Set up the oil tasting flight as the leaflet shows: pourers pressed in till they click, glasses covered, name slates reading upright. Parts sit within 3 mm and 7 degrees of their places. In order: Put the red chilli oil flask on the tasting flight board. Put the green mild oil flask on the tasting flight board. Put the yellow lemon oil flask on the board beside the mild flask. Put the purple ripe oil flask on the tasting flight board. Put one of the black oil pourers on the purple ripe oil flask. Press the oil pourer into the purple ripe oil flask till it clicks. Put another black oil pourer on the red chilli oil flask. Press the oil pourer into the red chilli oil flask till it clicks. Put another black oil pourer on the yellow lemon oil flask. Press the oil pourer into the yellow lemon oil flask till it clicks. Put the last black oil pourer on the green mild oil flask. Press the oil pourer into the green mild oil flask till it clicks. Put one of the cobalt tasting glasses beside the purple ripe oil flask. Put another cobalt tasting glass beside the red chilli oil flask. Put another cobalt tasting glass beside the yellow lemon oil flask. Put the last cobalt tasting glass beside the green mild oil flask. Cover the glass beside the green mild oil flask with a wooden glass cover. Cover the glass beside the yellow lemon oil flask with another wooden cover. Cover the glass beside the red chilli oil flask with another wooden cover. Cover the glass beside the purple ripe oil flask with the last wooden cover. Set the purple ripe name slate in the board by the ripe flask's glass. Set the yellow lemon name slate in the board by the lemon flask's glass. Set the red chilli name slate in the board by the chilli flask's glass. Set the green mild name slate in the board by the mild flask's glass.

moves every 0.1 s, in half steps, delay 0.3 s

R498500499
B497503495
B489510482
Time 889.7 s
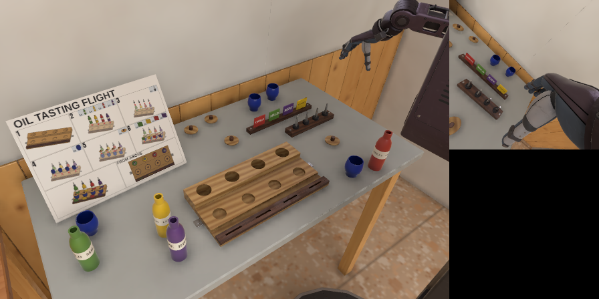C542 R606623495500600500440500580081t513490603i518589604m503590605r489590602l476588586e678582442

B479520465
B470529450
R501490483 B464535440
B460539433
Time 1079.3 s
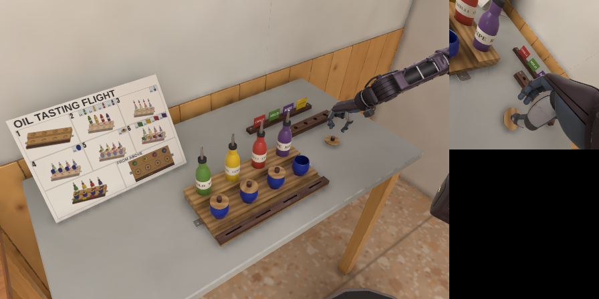C542 R596670469500600499421500562025t513520604i520558605m505558605r491534555l482533550e678603465

hold
hold
hold
R499500498
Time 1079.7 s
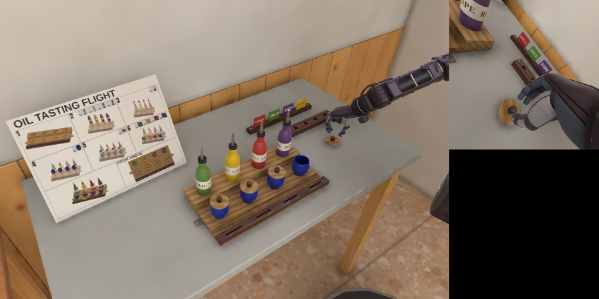C542 R598679475500600500423500564025t513520604i520558605m505558605r491534555l482533550e677607465

R499508498
R499522498
R499530498
R497528500
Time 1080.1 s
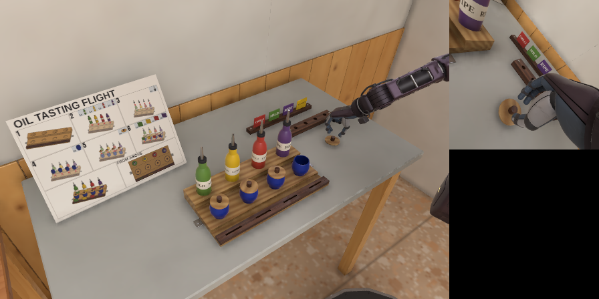C542 R598679475500600500423500564025t513520604i520558605m505558605r491534555l482533550e677607465

R499520498
hold
hold
Rt500501500
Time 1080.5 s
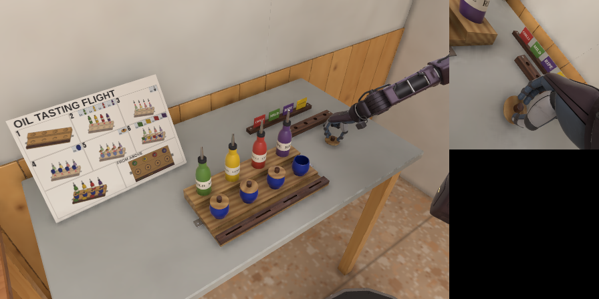C542 R597685475500600500423500564025t513520604i520558605m505558605r491534555l482533550e676609466

Rt500508498i499497499m500497499r500500499l501500499
Rt501514497i499493499m500494498r500500497l501500498
Rt500501500i500499500m500499500r500499500l501500500
Rt500494502i500503501m501503501r500500501l500500501
R497500500t499491502
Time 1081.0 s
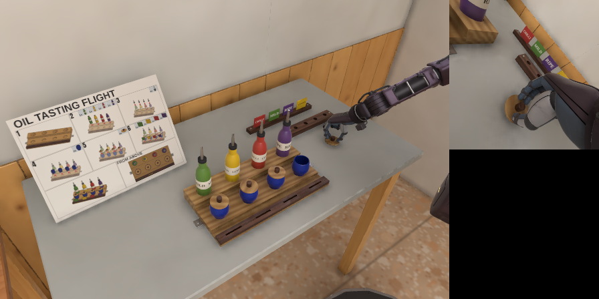C542 R598686475500600500423500564023t513522604i520558605m505558605r491534555l482533550e675610466

Rm500502501r500500501
hold
hold
hold
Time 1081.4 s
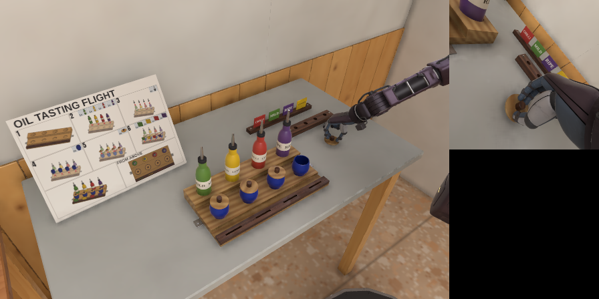C542 R597686475500600500423500564022t513523604i520557605m505557605r491534555l482533550e675610466

R499498498
R497498500t500499501
R496500501
R497500500
Rt500501500
hold
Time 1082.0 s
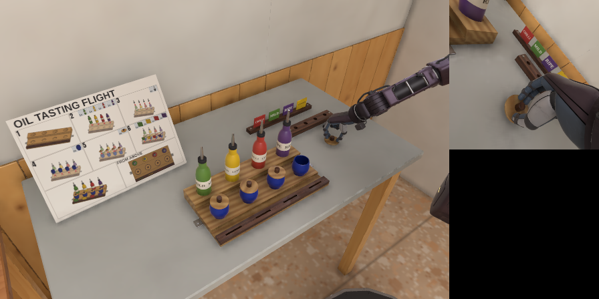C542 R597686475500600500423500564025t512520604i520558605m505558605r491534555l482533550e675610466

Rt500501499
Rt500507499i500495500m500495500
hold
Rt500505500i500495500m500495500
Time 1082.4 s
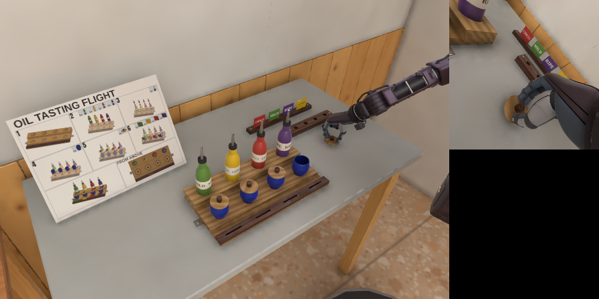C542 R597685475500600500423500564025t512520605i520558605m505558605r491534555l482533550e675610466

Rt500504500i500495500m500495500
Rt500503500i500495500m500496500
Ri500498500m500499500
Rt501506499i500497499m500497499r500500499
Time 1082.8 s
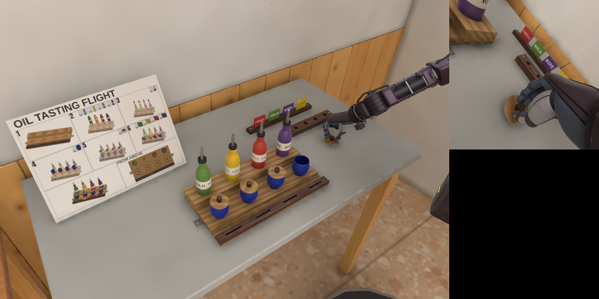C542 R597686475500600500423500564015t512526604i520553605m505553605r491534555l482533550e675610466

Rt501512496i499495498m500494497r500500497l500500498
Rt502516494i499492497m500492496
Rl501500498
R499494498t501515495i499492497r500500498l501501498
R499488498r500500498
R500486497r500500498l500500498
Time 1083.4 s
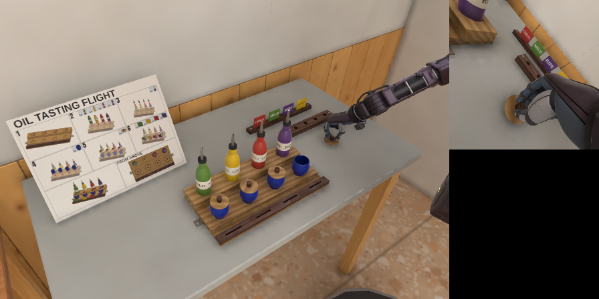C542 R597686476500600500423500564007t513529604i520549605m505549605r491534553l482533548e675610466

R500490497m499492497r500500498l500500498
hold
Rt502514495r500501498l500500498
hold
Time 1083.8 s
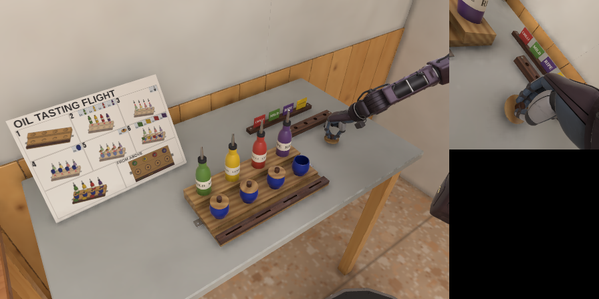C542 R597684475500600500423500564007t512530604i521549605m505549605r492534551l482534546e675609466

R499496498
R496476495500498500500r500501498l500501499e501482502
R490452488500496500500
R473434468499492498500
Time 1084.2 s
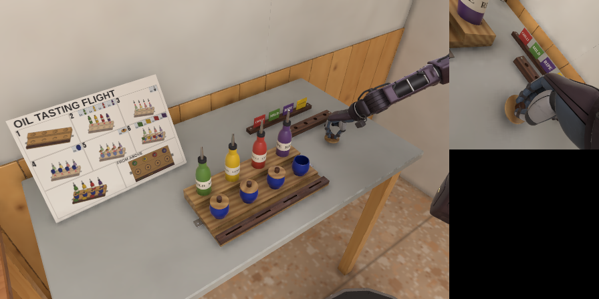C542 R597684476500600500423500564006t513530604i521549605m504549605r492534549l482534544e675609466

R456428446499488498500
R440436430500484500500
R433446421500482500500
R429460416500482500500e420472506
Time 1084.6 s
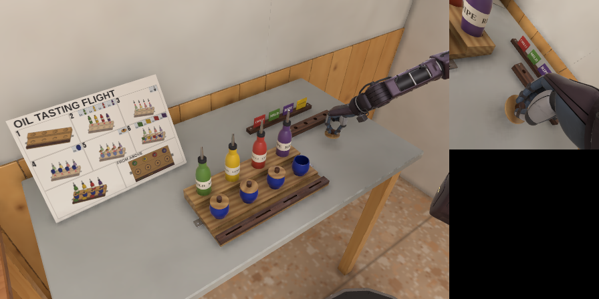C542 R594675473500600500421500562006t513530604i521549605m504549605r492535547l482535543e675605466

R426468413500482500500e409472502
R425478412500482500500e401480496
R425488412500484500500e400490491
R430502418500486500500e403498486
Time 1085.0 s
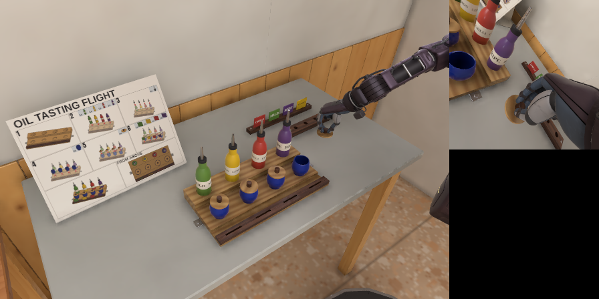C542 R582664458500600500415500552006t513530604i521549605m504549605r492535547l482535543e663599468

R439514426500488500500
R457526447498492501500
R477532469498494501500
R493524488
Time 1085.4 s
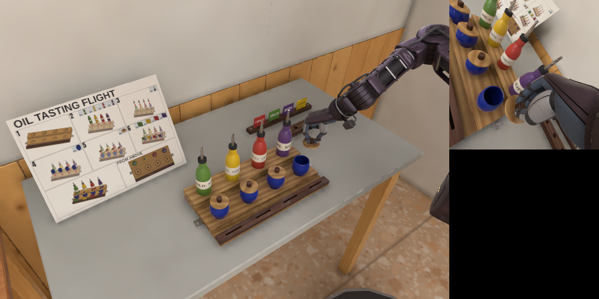C542 R566662441500600500409500542006t513530604i521549605m504549605r492535547l482535543e642596466

hold
hold
hold
hold
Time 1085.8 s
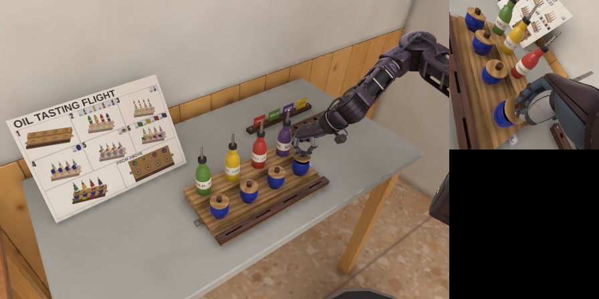C542 R560667434500600500407500538006t513530604i521549605m504549605r492535547l482535543e633600464

R500502497501500502500
R502504496503500503500
R502508496
R500510497
R500512497
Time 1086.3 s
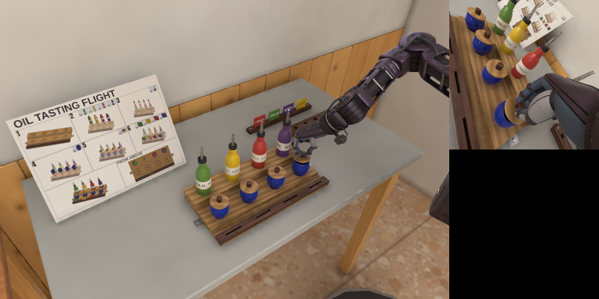C542 R560667434500600500407500538006t513530604i521549605m504549605r492535547l482535543e633601464

R500510497
R500506497
hold
hold
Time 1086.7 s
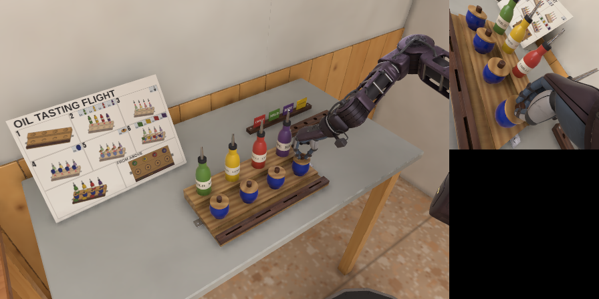C542 R560670434499600500407499538006t513530604i521549605m504549605r492535547l482535543e633603464

hold
hold
R500502497
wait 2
Rt500507498i499496499m500496498
Rt500499500i500499500m500499500
Rt500498500i500502500m500502500
R500500497t500496500i500504500m500504500
R500492497t500492500i500508500m500509500r500500501l500500501
R500478497t500491500i500508500m500509500r500498503l501498502
R500458500502502499500t500494500i499505500m501505500r500499505l500499504
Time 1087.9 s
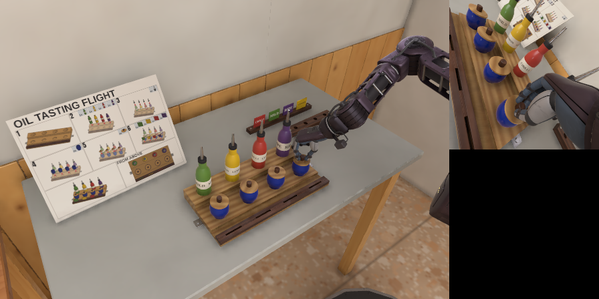C542 R561670433499600501407498538009t513528604i521550605m504549605r492535547l482535543e633603464

R504440505502506499500t500498500l500499503e510456500
R513422523500510500500r500500502l500500502e530444502
R526412541500514500500r500500502l500500501e553442505
R536424566500518500500l501500501e570456507
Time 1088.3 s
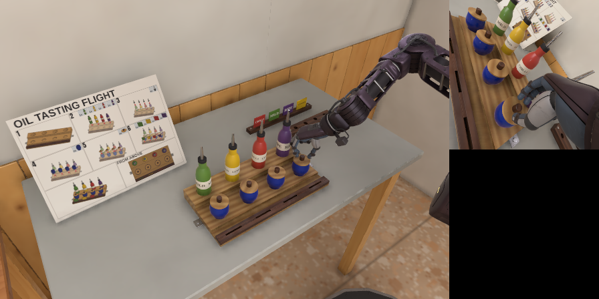C542 R561666434499600501408499538025t513520604i520558605m505559605r492534550l482533545e633601464

R543442587500520500500r500500502l500500501e582474508
R540468599499520498500r500500502l500500501e579492508
R536486607500522497500l500500501e563504505
R526502611502524499500l501500501e548514505
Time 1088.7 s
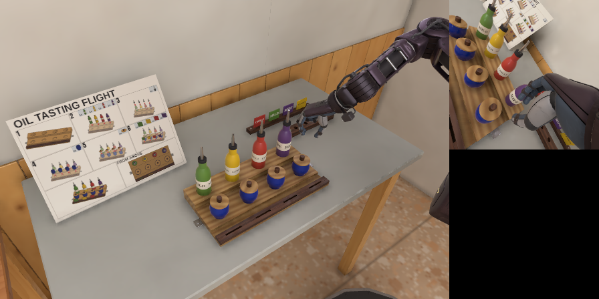C542 R565650442499600501412498547025t513520604i520558605m505558605r492534553l482533547e643590465

R517512613502524499500r500500501l501500501e531514503
R506524611500524500500l500500501
R496530612500524500500l500500501
R486536609502522499500
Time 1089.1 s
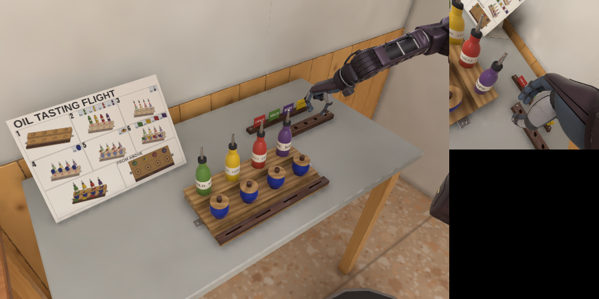C542 R573647464500600500420499560025t513520604i520558605m505558605r492534555l482533549e657590466

R478542609502522499500
R468548603501522502500e440524500
R463550597501520502500e428534497
R462552586503516500500e424544492
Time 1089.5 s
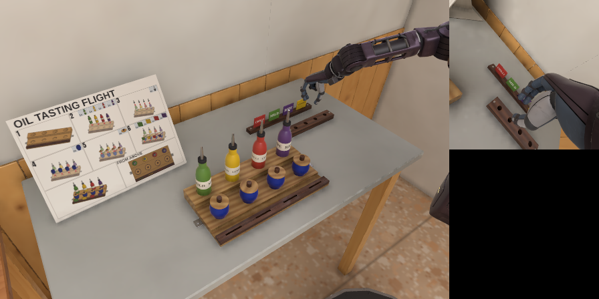C542 R573652487500600500431500572025t513520604i520558605m505558605r492534556l482533550e656594467

R461558573503514500500e419548486
R471552547503510500500e436542488
R482544522503506500500
R492526506
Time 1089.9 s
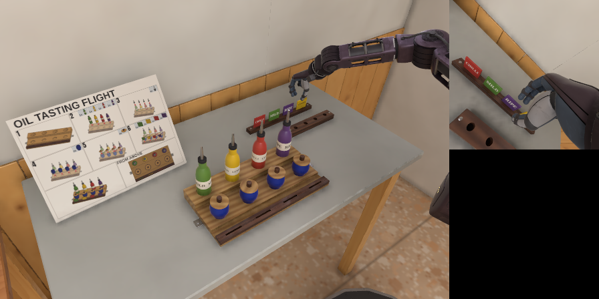C542 R567663507501600499441501581025t513520604i520558605m505558605r492534556l482533550e642601467

R497510500
hold
hold
hold
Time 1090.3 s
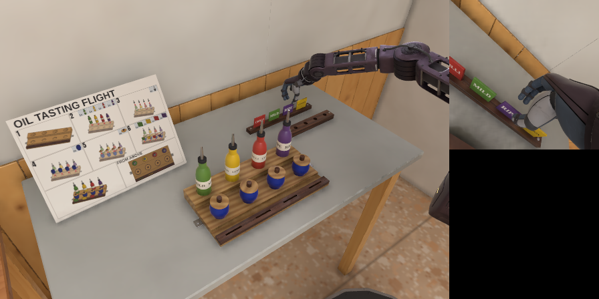C542 R563672515501600499445501584025t513520604i520558605m505558605r492534556l482533550e633608464

hold
hold
R499496496
hold
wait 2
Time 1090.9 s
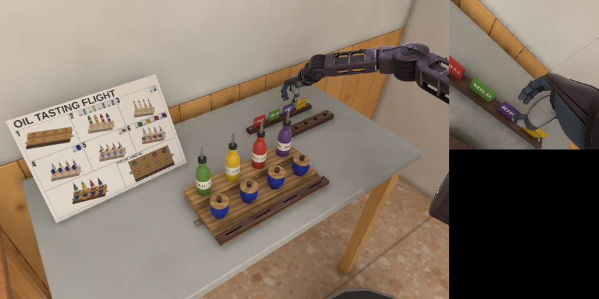C542 R563672515500600500445500584025t513520604i520558605m505558605r492534556l482533550e633608464

Rt500504500i500496500m500496500
R500502497500502500500
R502514499
R502528499500500500500t501509498i500496499m500496498r500500499
R502532499t500501500i500499500m500499500r499500500
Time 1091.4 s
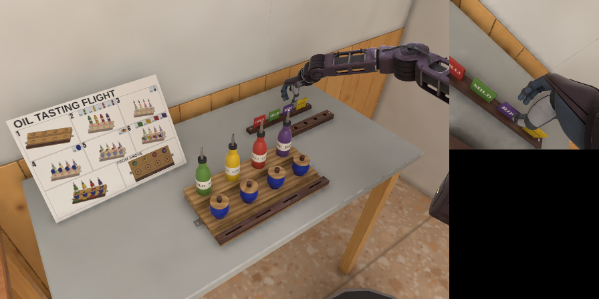C542 R563672514500600500445500584022t513522604i520556605m505556605r492534556l482533550e633608464

R500528497t501509498i499496499m500495499r500500499l500500499
R500516497t499496501i500502501m500502501r500500501l500500501
Rt499497501i500502501m500502501
Rm500503501l500500501
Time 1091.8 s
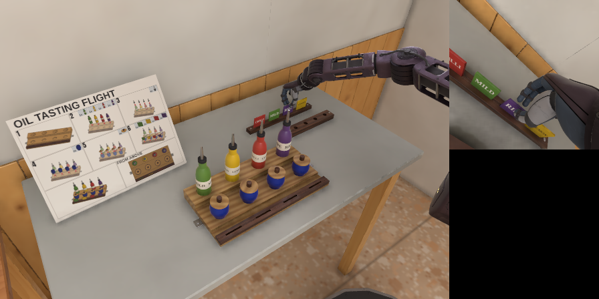C542 R563677515500600500445500584013t513527603i520553605m505553605r491534555l482533550e632611464

hold
Rr500500499
Rt500505500i500494500m500495500
hold
Ri500493500m500495500
Rt500504500i500493500m500494500
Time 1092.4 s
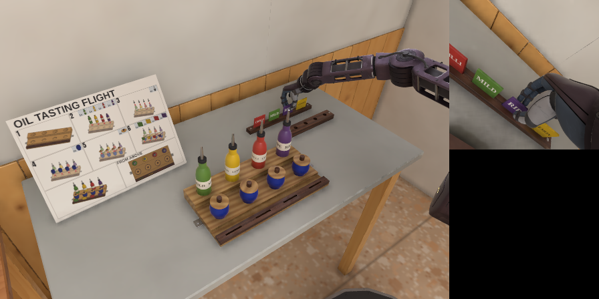C542 R563679515500600500445500584017t512525604i520554606m505554605r492534556l482533550e631612464

Rt500504500i500493500m500495500
Rt500504500m500494500
R500494497t500502499m500499499
R500488497t501508497i499495498m500497498r500500499l501500499
